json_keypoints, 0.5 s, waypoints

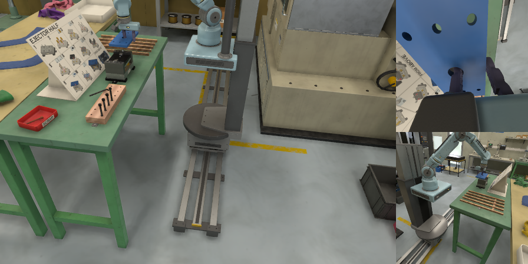R 467 374 979, -1 -1 -100, -100 -1 1, 37. Base. Camera -108 1834 1597, 9 -77 -63, -99 -15 4
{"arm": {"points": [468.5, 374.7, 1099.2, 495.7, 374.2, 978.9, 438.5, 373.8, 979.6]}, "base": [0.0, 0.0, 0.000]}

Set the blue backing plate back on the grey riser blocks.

{"arm": {"points": [468.7, 471.2, 1086.4, 479.2, 471.2, 966.4, 459.2, 470.9, 966.4]}}
